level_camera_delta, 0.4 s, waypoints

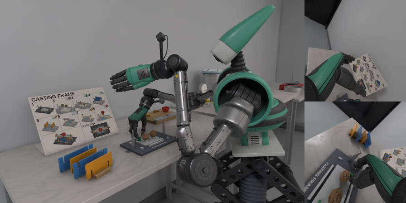R -81 398 1062, 1 100 0, -74 1 -68, 22, tips 15 28 125, 24 66 126, 6 65 125, -10 41 63, -21 39 58. L -99 82 845, -43 23 87, 87 -14 47, 96, tips 15 12 123, 21 -106 124, 4 -106 125, -13 -107 122, -28 -104 102. Base. Camera 455, -1 21 98, 100 4 0

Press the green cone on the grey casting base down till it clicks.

R481497494511523487500t500499500i500500500m500500501r500500503l500500501 L500500500 B500500500
